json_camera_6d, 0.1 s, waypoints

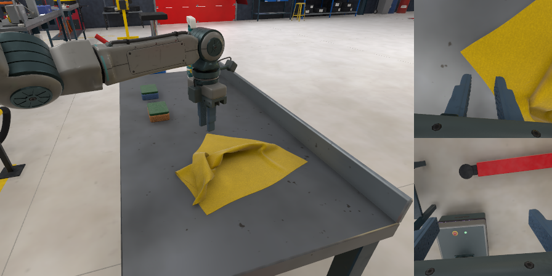R 428 235 -63, 1 86 52, 29 49 -82, 110. L -1 -39 687, 1 86 51, 57 41 -71, 28. Camera 1260, -1 -86 -52
{"right": {"position": [0.428, 0.235, -0.063], "rotation": [0.957, -0.162, 0.242, 0.291, 0.490, -0.822], "gripper": 0.110}, "left": {"position": [-0.001, -0.039, 0.687], "rotation": [0.819, -0.305, 0.486, 0.573, 0.415, -0.707], "gripper": 0.028}}

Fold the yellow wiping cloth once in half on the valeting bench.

{"right": {"position": [0.428, 0.236, -0.063], "rotation": [0.957, -0.162, 0.242, 0.291, 0.491, -0.821], "gripper": 0.110}, "left": {"position": [0.001, -0.036, 0.733], "rotation": [0.864, -0.270, 0.425, 0.503, 0.445, -0.741], "gripper": 0.028}}
